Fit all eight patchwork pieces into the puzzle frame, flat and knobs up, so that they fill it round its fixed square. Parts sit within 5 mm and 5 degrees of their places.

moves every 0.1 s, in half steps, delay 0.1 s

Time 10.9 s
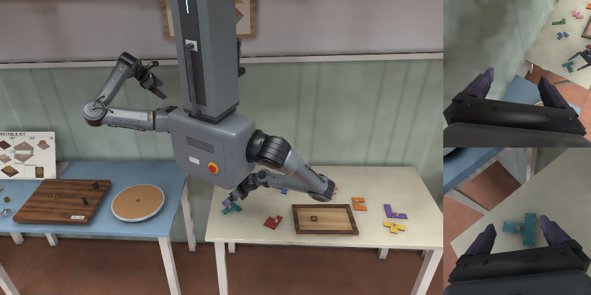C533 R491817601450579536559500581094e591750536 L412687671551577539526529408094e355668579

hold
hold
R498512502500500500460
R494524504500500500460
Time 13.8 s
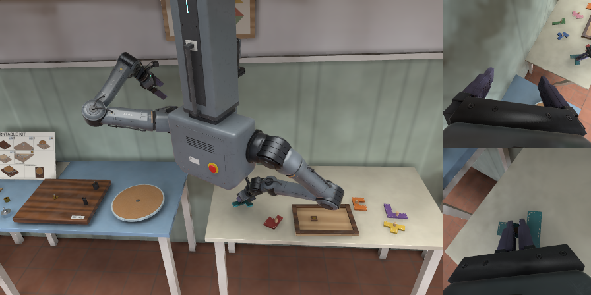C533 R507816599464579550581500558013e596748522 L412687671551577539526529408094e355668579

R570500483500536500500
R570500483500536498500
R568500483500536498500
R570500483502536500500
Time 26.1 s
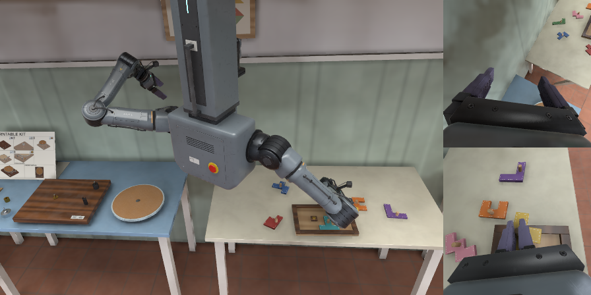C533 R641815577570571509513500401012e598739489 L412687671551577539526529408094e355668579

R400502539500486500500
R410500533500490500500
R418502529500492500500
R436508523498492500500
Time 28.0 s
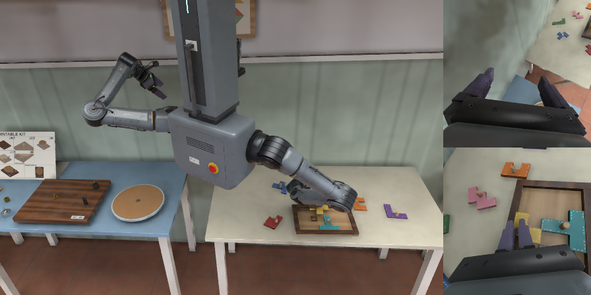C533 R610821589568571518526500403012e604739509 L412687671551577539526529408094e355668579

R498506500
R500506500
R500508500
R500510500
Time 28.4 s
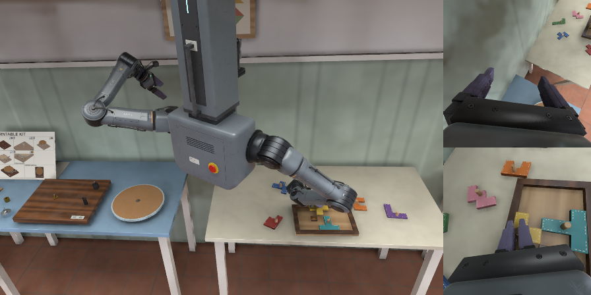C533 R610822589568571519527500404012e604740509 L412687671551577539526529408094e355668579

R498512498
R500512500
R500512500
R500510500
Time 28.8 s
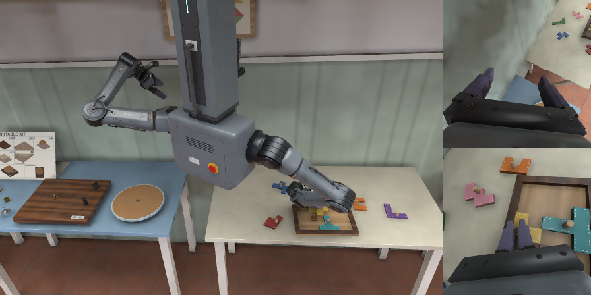C533 R610825589568571519527500404012e603741509 L412687671551577539526529408094e355668579

R500508498
hold
hold
R500500500500500500500
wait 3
R500500500500500500511
hold
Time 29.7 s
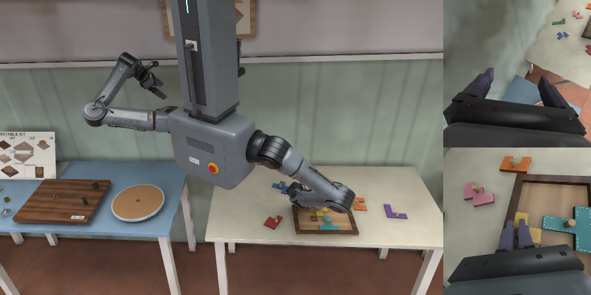C533 R610826589568570519527500404012e602741510 L412687671551577539526529408094e355668579

hold
hold
hold
hold
R500490500
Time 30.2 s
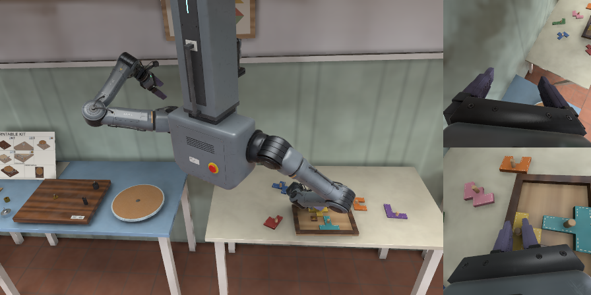C533 R610826589568570519527500404023e602741510 L412687671551577539526529408094e355668579

R502478500
R512464502498504500500
R524456506498508500519
R544460512500514500500
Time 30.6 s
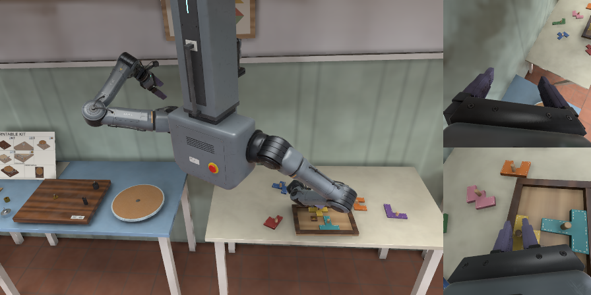C533 R611821589568571518526500403023e604740508 L412687671551577539526529408094e355668579

R566470515500520500500
R582484519500526500500
R592494521500528500500
R596498521500530500500
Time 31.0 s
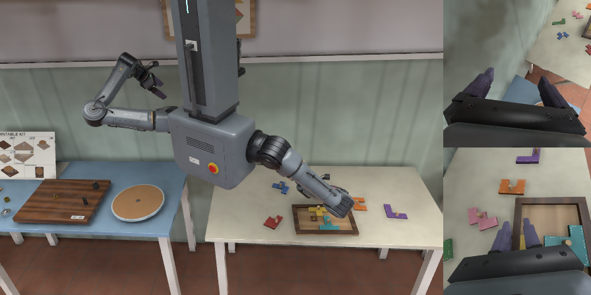C533 R625815593570571508511500401036e599744506 L412687671551577539526529408094e355668579

R596500521502530500500
R592504521502530498500
R586510521500528498500
R570516519500522500500
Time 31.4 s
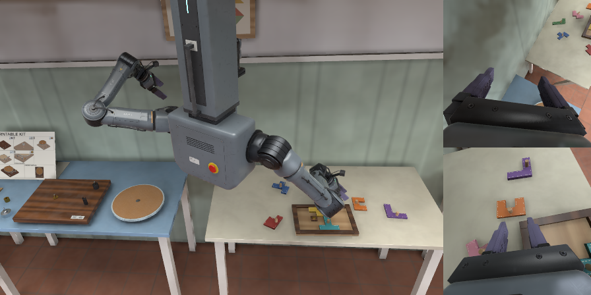C533 R646816597570571491488500401042e594751516 L412687671551577539526529408094e355668579

R554522516500516500500
R536522510500510498500
R522516510502506498500
R512510506
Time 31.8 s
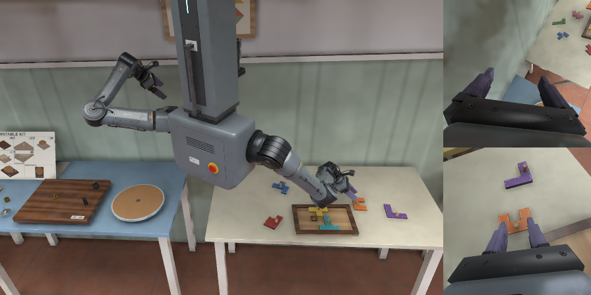C533 R658820600568571482475499403042e591751530 L412687671551577539526529408094e355668579

hold
R502500500500500500500
hold
hold
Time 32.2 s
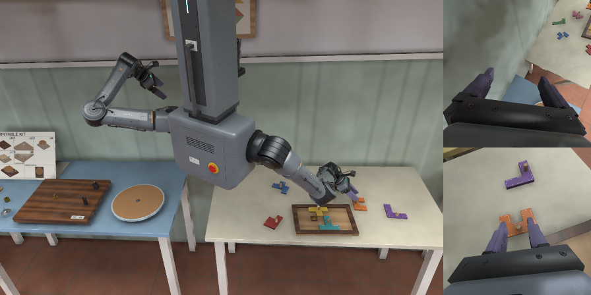C533 R659822600568571481473500404042e591751532 L412687671551577539526529408094e355668579

R506510498500500500494
R514520496
R516526496
R512528496
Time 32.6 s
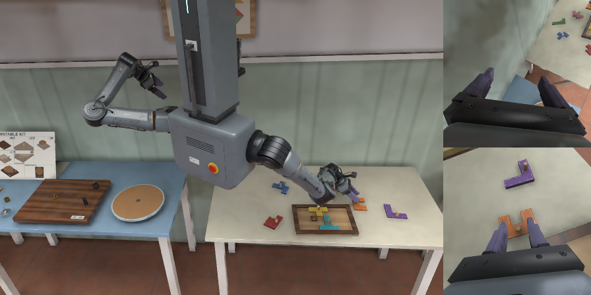C533 R661824600568571481473500404042e590751533 L412687671551577539526529408094e355668579

R506524498
R504514498
R502506500
R500502500
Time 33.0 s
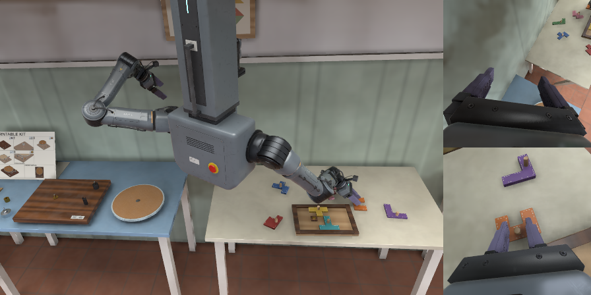C533 R663829599568571481473500404036e589751536 L412687671551577539526529408094e355668579

hold
R500500500500500500464
R500500500
hold
hold
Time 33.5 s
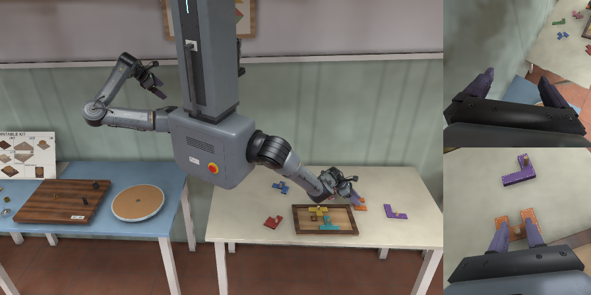C533 R663829599568571481473500404036e589751537 L412687671551577539526529408094e355668579

hold
hold
hold
hold
R500486500
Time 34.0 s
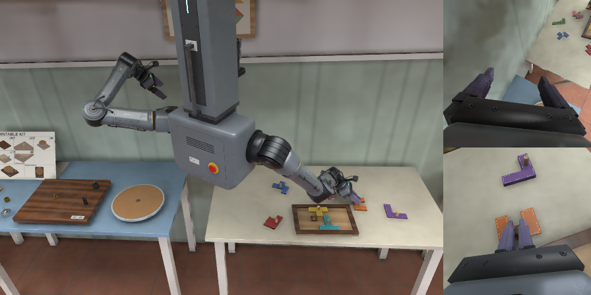C533 R663829599568571481473500404013e589751537 L412687671551577539526529408094e355668579

R498470500
R494456496500494500500e510502458
R486450490500486500500
R474456482500478500500
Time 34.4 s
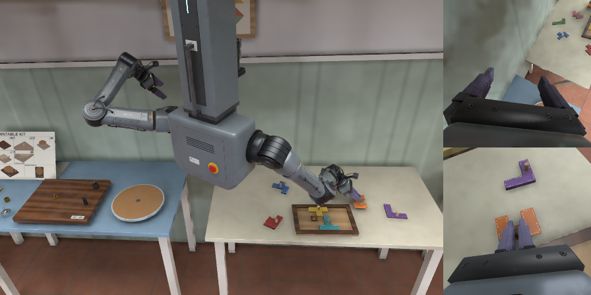C533 R662823599568571483475500403013e591751532 L412687671551577539526529408094e355668579

R466466480500472498500
R458482478500468498500
R454496478500464500500
R452500476500462502500
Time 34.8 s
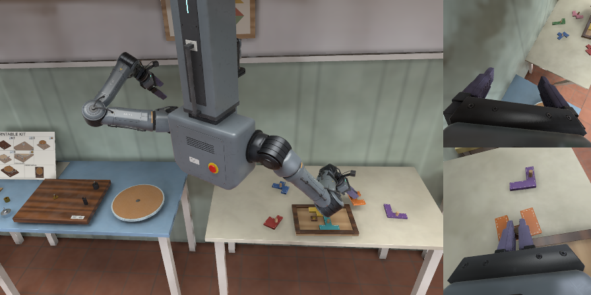C533 R655815595571570497495500400013e594751513 L412687671551577539526529408094e355668579

R452500476500462500500
R454500478500462500500
R454502478500464500500e503472434
R452502476500464500500
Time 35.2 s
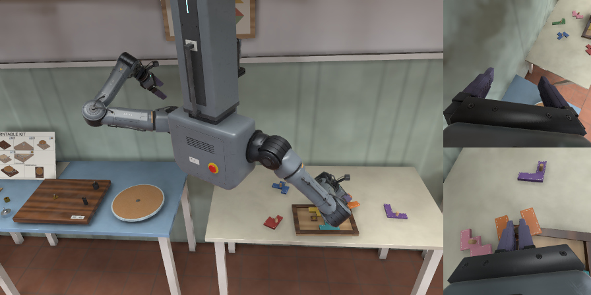C533 R644815590569571517524500403013e595746496 L412687671551577539526529408094e355668579

R450500476500462500500
R452500476500462500500
R450500476500464500500
R450500476500464502500
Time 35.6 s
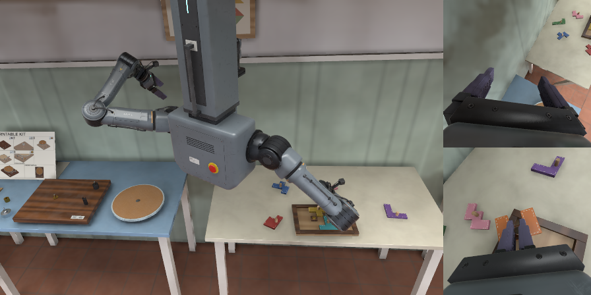C533 R633815585561571536551500414013e597737484 L412687671551577539526529408094e355668579

R450500476500462502500
R450502474500462500500
R448502474500464500500
R448500474500464500500
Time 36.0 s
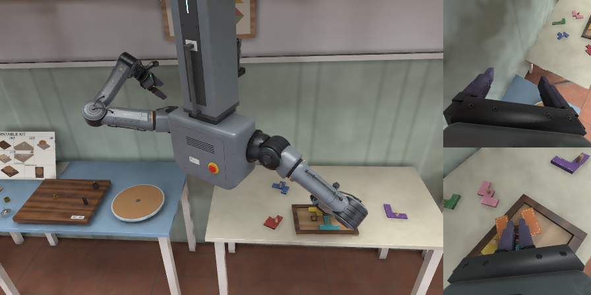C533 R622816579548571551573500431013e600727476 L412687671551577539526529408094e355668579

R450500474500462500500
R450500474500462500500
R448500474500464500500
R452500476500468500500
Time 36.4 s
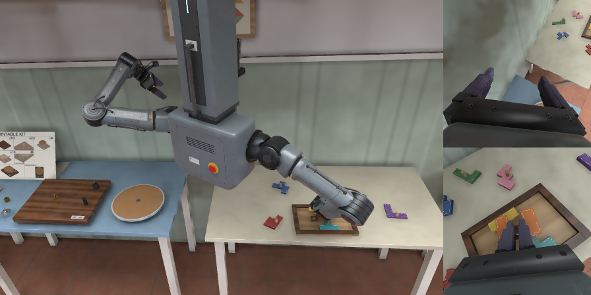C533 R610816573532571563589500455013e603718472 L412687671551577539526529408094e355668579

R458500478500472500500
R468506482502478502500
R478512488500484502500
R484518492500488500500
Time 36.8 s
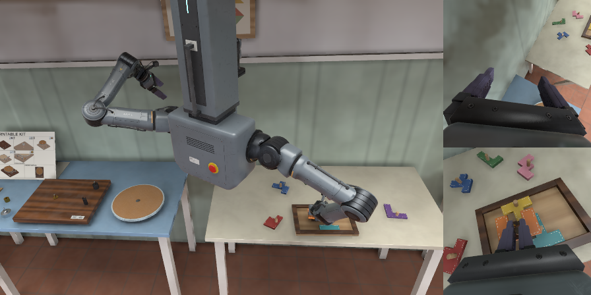C533 R601816569518571568597500475013e604712470 L412687671551577539526529408094e355668579

R490522496500492500500
R496522496
R500514500
R500508500
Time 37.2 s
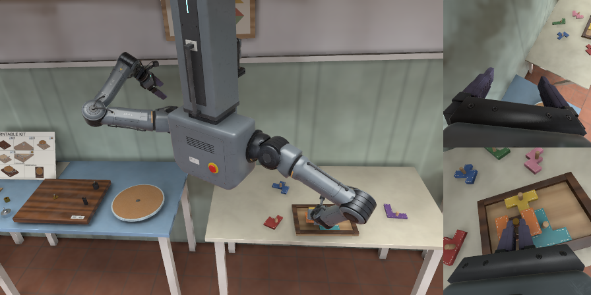C533 R599820567513571569598500481013e603715470 L412687671551577539526529408094e355668579

hold
hold
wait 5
R498502502
hold
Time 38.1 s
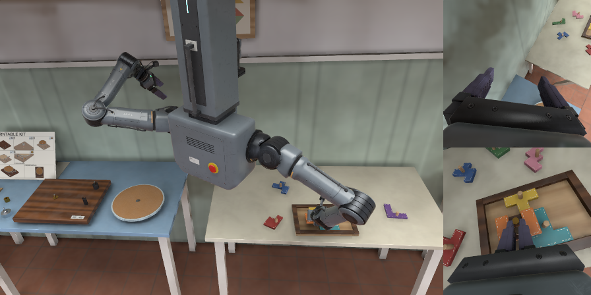C533 R599821567513571569598500481013e602716470 L412687671551577539526529408094e355668579

R498504500
R500506500
R500508500
R500510500
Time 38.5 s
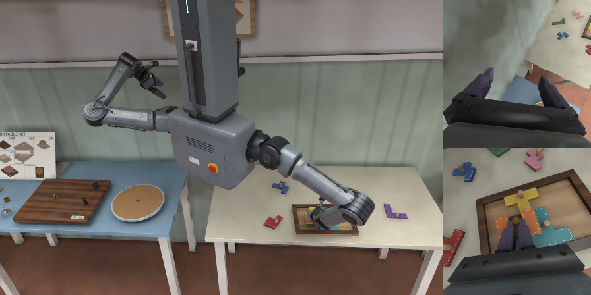C533 R598822568513571569598500481013e602717470 L412687671551577539526529408094e355668579

R500512500
R500512500
R500510500
R500510500
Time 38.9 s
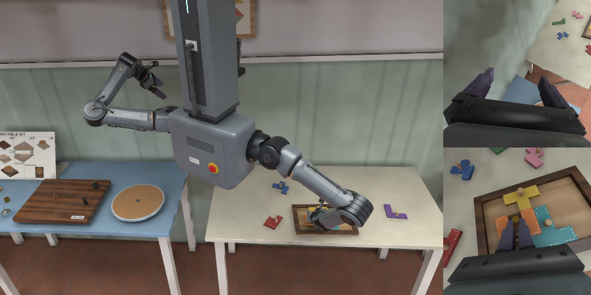C533 R598825568513571569598500481013e601719470 L412687671551577539526529408094e355668579

hold
R500502500
hold
hold
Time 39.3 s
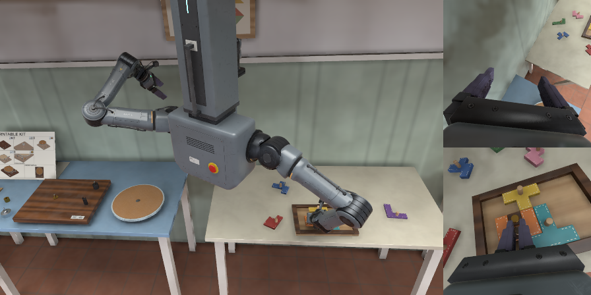C533 R598826568513571569598500481013e601720471 L412687671551577539526529408094e355668579

R500502500500500500510
hold
hold
hold
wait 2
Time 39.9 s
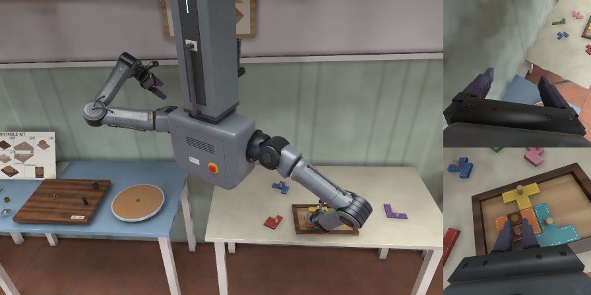C533 R598827568513571569598500481023e601720471 L412687671551577539526529408094e355668579

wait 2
R500488500
R498474500
R490462500500498500500
R478456502500496500519
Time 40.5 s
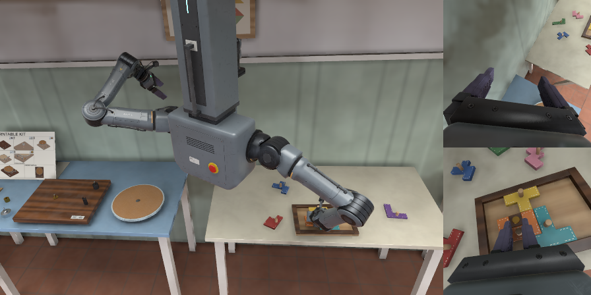C533 R598823568513571569598500481023e602718470 L412687671551577539526529408094e355668579

R458460504500494500500
R436470507500490500500
R418484509500486500500
R410494509500486500500
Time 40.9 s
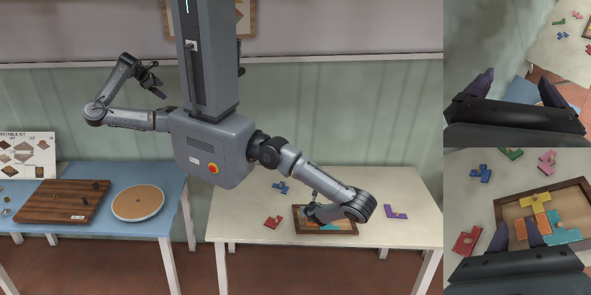C533 R587815569509571570599500487042e603713469 L412687671551577539526529408094e355668579

R406500507502486500500
R406502509502486500500
R408506509500486500500
R414512507500486500500
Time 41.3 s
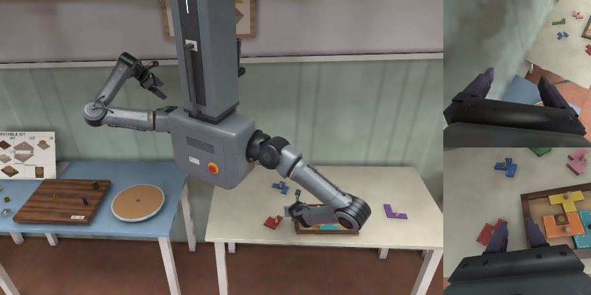C533 R566815571502571571600500498042e599720468 L412687671551577539526529408094e355668579

R430518505500488500500
R448522504500490500500
R464522504
R478518502500496502500
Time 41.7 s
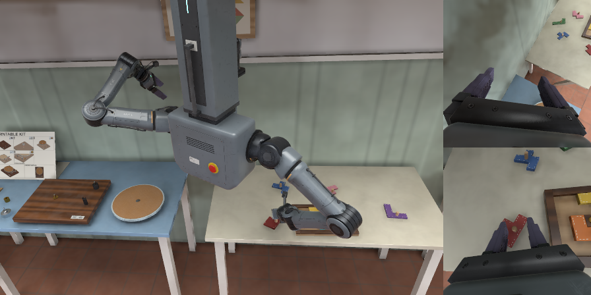C533 R552819572496571571600500507042e593730469 L412687671551577539526529408094e355668579

R490512500
R496506500
hold
hold
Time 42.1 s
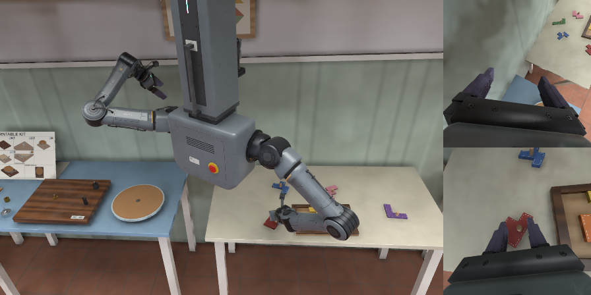C533 R549821572494571571600500508042e591732469 L412687671551577539526529408094e355668579

hold
R500510506500500500494
R500522512
R498528514
R498530512
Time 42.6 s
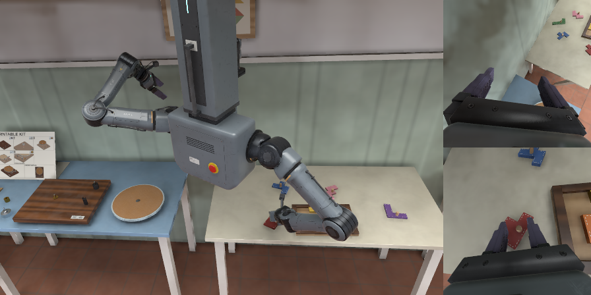C533 R549824573494571571600500508041e590735470 L412687671551577539526529408094e355668579

R498524508
R498516502
R500508500
hold
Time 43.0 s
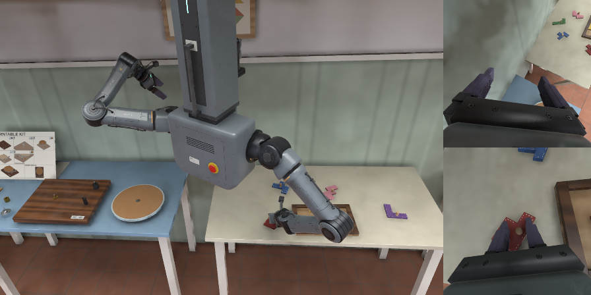C533 R549829575494571571600500508036e588738472 L412687671551577539526529408094e355668579

hold
R500500500500500500464
hold
hold
hold
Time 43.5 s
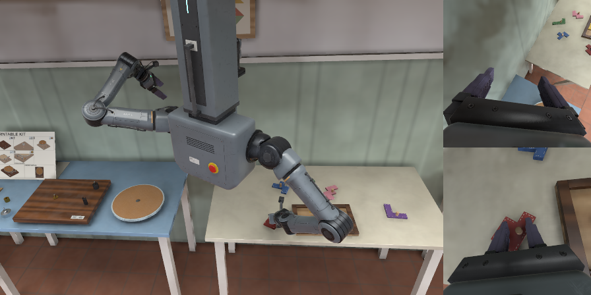C533 R549829575494571571600500508036e588739472 L412687671551577539526529408094e355668579

hold
hold
hold
hold
R500486500
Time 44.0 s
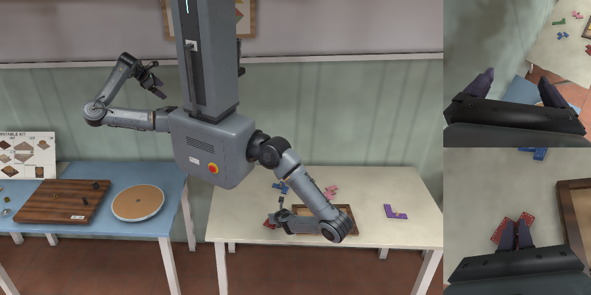C533 R549829575494571571600500508012e588739472 L412687671551577539526529408094e355668579

R502470500500502500500
R510456502500506498500
R518448504500512500500
R532452508500520500500
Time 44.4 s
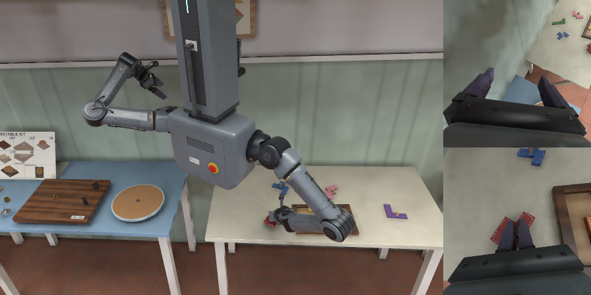C533 R550823575496571571600500506012e589736471 L412687671551577539526529408094e355668579

R542464510500528500500
R548482512500532500500
R552494514500534500500
R552500512500536500500
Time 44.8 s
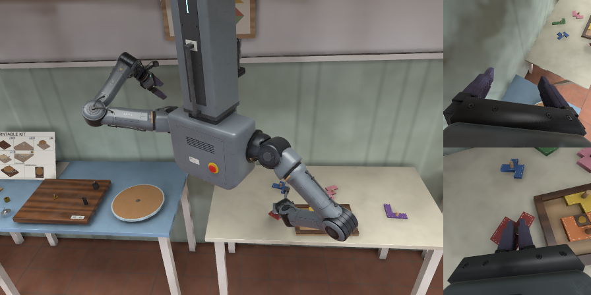C533 R559816577510571570599500486012e590734469 L412687671551577539526529408094e355668579

R552500510500536500500
R552500510500536498500
R552500510500536498500
R550500510500534500500
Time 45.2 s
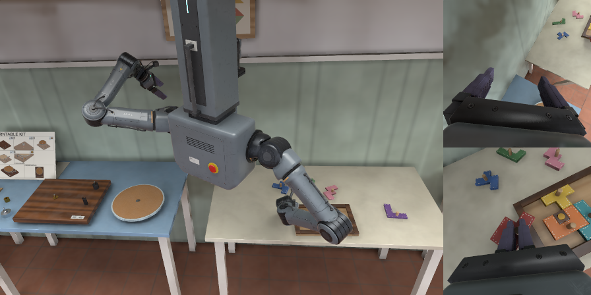C533 R570815579528571565592500460012e586739470 L412687671551577539526529408094e355668579

R552500510500534500500
R554500510500536498500
R550500508500536498500
R544498506500532500500
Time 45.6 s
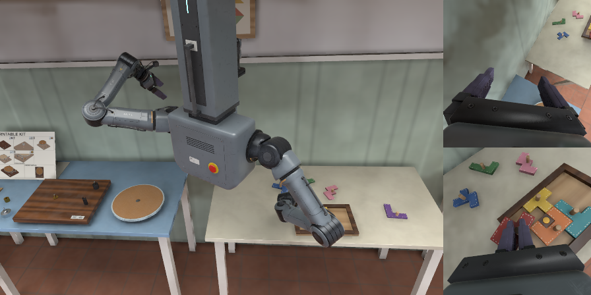C533 R582816581544571555578500437012e580746474 L412687671551577539526529408094e355668579

R538500506500528500500
R530506506500522500500
R522512504500516500500
R516518502500510500500
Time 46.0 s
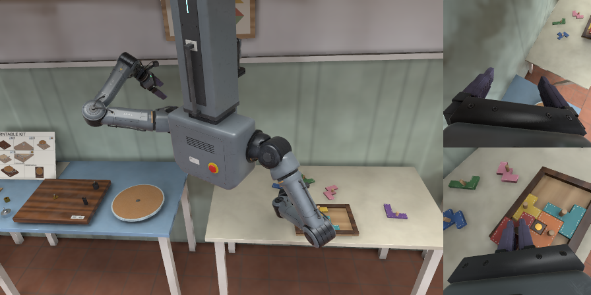C533 R590816583555571544563500422012e575753479 L412687671551577539526529408094e355668579

R510522500500506500500
R504520500
R502514500
hold
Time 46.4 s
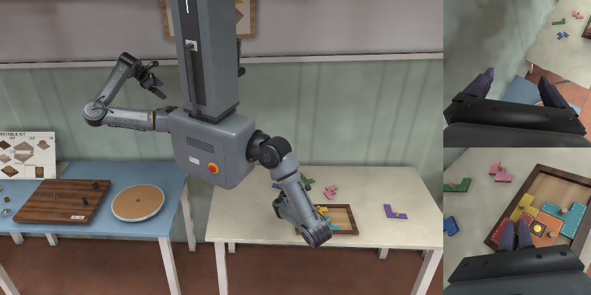C533 R593820583557571541558500419012e574755481 L412687671551577539526529408094e355668579

hold
R498500500
hold
hold
hold
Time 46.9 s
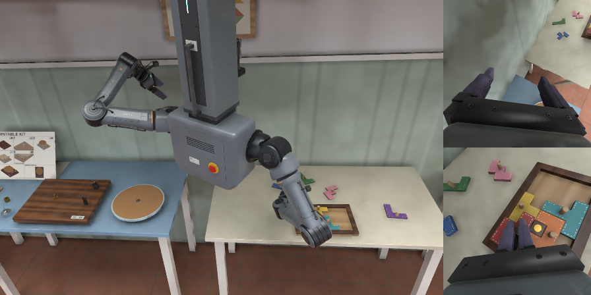C533 R593821583557571541558500419012e573755481 L412687671551577539526529408094e355668579

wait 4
R502502500
R502504500
R500504500
R500506500
R500508500
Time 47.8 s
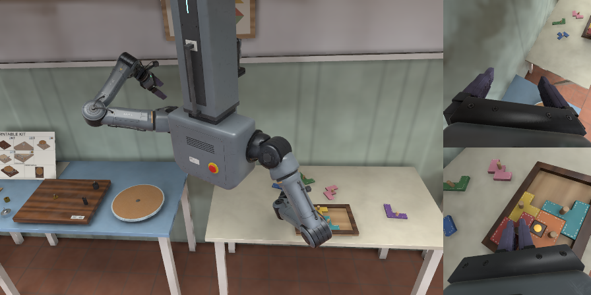C533 R593822583557571541558500419012e573755481 L412687671551577539526529408094e355668579

R500510500
R500512500
R500512500
R500510500
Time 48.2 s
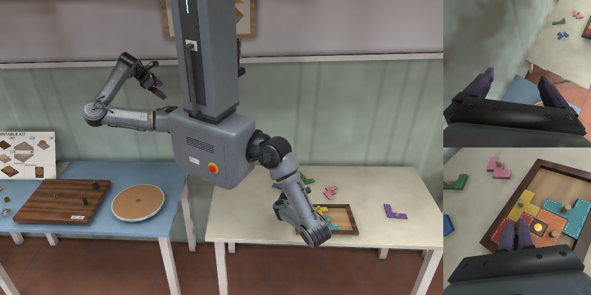C533 R593824583557571541558500419013e573756482 L412687671551577539526529408094e355668579

R500510500
R500508500
hold
hold
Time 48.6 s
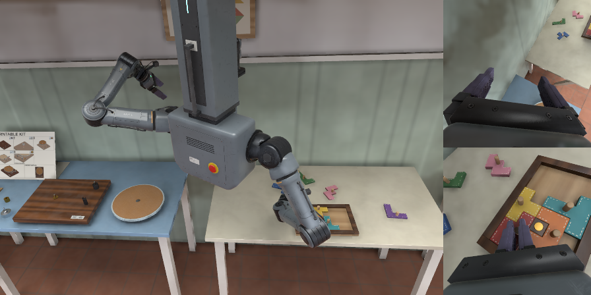C533 R593826583557571541558500419013e572756482 L412687671551577539526529408094e355668579

R500502500500500500511
hold
hold
hold
hold
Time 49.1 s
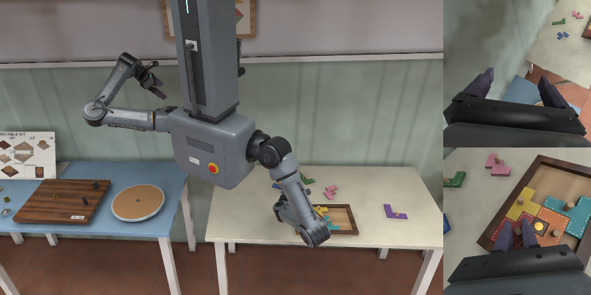C533 R593827583557571541558500419023e572756482 L412687671551577539526529408094e355668579

hold
R500488500
R498474502
R494462510
R488454522500496498519
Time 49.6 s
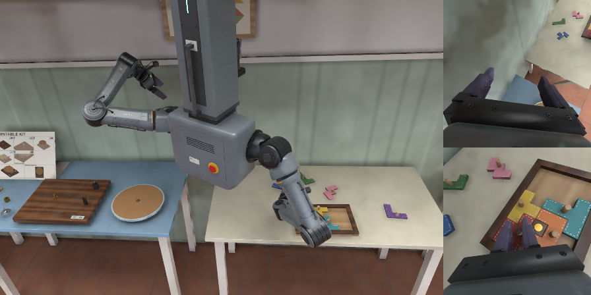C533 R593823583557571541558500419023e573756482 L412687671551577539526529408094e355668579

R480458544502492496500
R471470564502490496500
R461484580504488496500
R457494588504486496500
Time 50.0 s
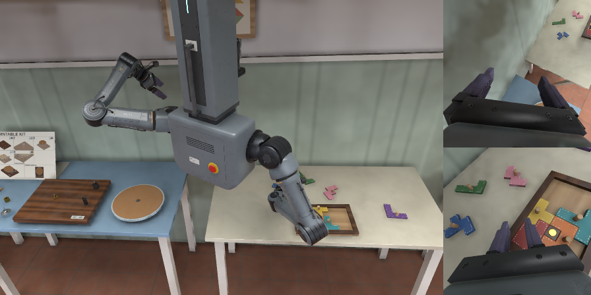C533 R587815595556569546563500423040e572759488 L412687671551577539526529408094e355668579

R457498590504486496500
R455498592504484496500
R453500592504484496500e497514574
R455500592504486498500e515504580
